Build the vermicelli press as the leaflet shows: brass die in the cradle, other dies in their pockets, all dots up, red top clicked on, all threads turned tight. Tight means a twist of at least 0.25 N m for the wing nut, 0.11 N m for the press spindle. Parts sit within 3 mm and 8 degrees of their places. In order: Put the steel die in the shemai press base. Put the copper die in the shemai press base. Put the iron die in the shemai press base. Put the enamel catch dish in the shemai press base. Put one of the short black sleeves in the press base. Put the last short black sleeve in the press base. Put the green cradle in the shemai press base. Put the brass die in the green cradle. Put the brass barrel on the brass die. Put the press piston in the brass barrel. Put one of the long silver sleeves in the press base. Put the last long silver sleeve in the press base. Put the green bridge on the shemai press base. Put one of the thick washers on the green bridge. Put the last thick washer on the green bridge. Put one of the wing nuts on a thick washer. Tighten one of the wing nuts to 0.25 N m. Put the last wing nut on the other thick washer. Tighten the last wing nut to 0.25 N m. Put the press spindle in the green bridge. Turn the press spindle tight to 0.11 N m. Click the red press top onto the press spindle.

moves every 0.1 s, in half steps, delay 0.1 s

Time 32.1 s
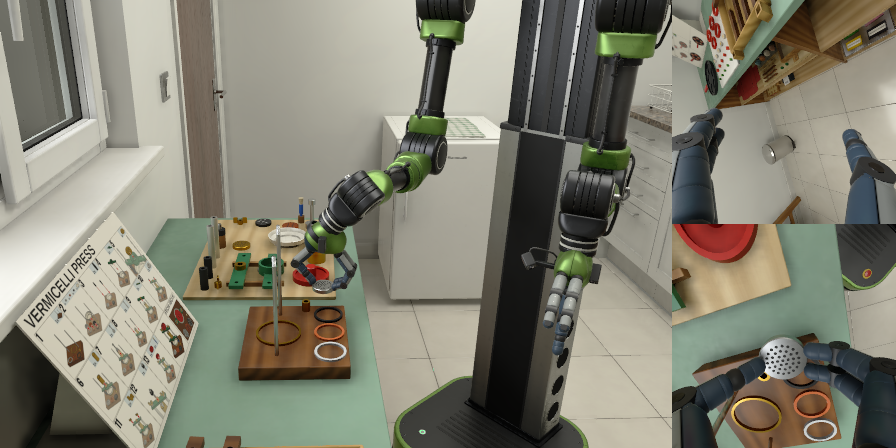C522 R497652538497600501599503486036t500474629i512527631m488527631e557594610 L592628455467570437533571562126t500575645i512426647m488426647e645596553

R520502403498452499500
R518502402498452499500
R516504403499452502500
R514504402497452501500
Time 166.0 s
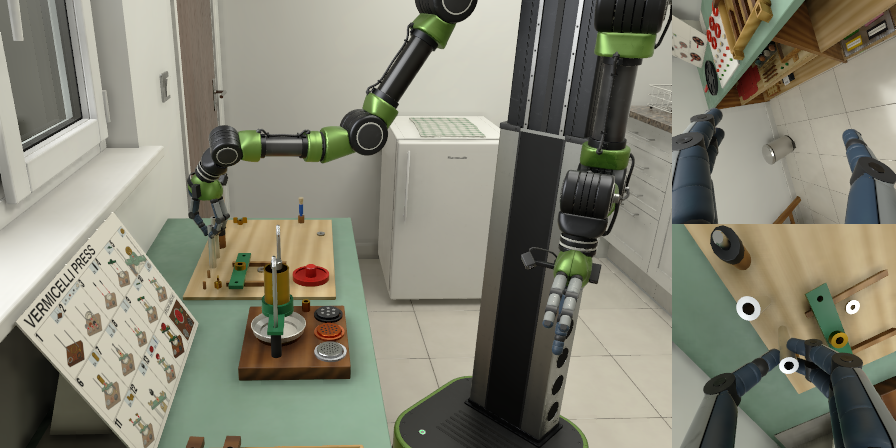C522 R423642595504600499593496463005t500489644i512511646m488511646e519582614 L592628455467570437533571562126t500575645i512426647m488426647e645596553

hold
R502484501
R501466498
R505448491
R512436479499496502500
R527432453500490500500
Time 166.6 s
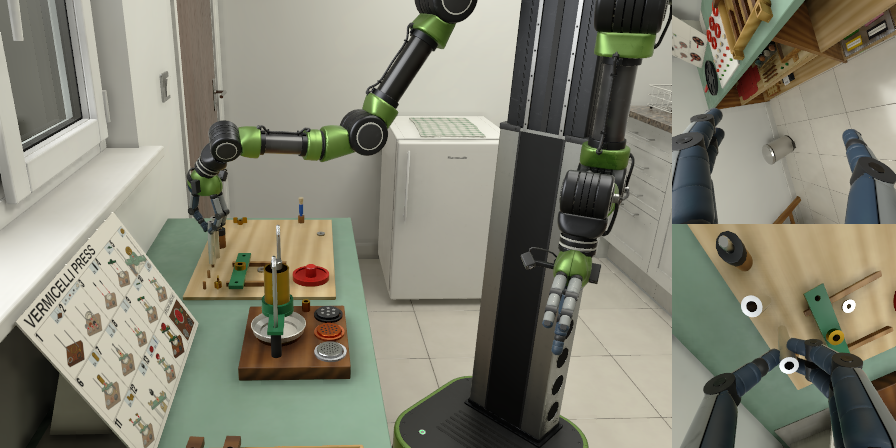C522 R423638594504600499593496463005t500489644i512512646m488511646e520582614 L592628455467570437533571562126t500575645i512426647m488426647e645596553

R540428426500484500500
R548430403501480498500
R553434394501478498500
R555438391501476498500
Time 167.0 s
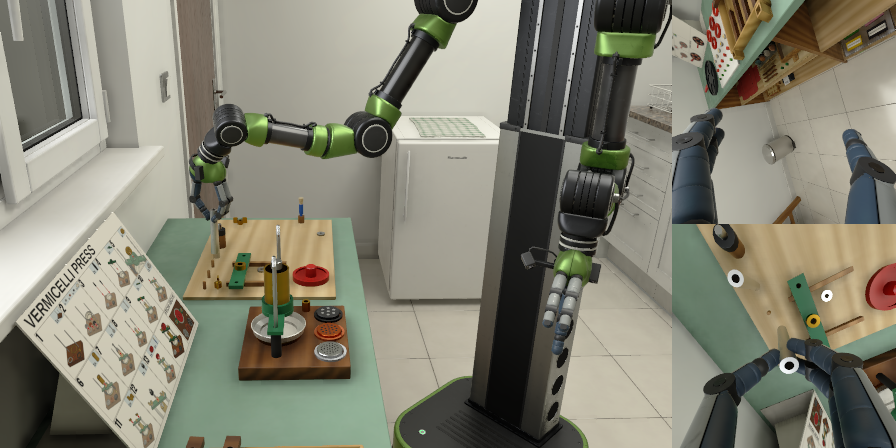C522 R428627584504600499595496470005t500489644i512512646m488511646e522583611 L592628455467570437533571562126t500575645i512426647m488426647e645596553

R556440389498476499500
R558440390498476499500
R559442388498478499500
R557442387499478497500
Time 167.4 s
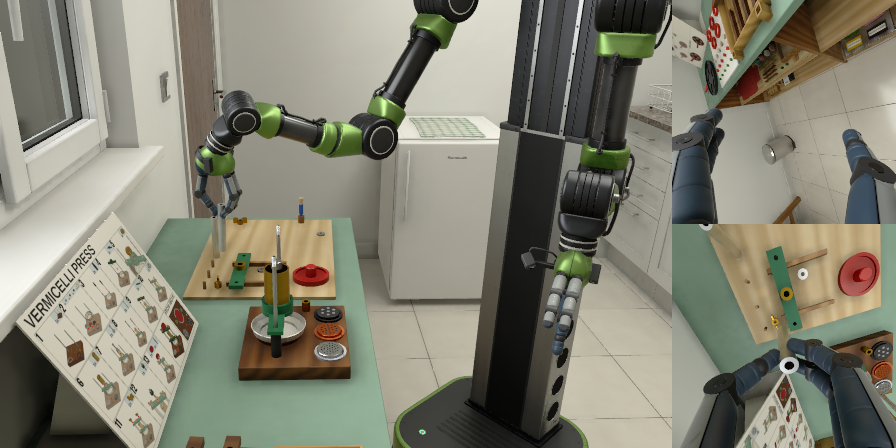C522 R437617565504600500599496484005t500489644i512512646m488511646e524582604 L592628455467570437533571562126t500575645i512426647m488426647e645596553

R557442387501476498500
R556442389501476498500
R556442389500476500500
R558442390498478499500
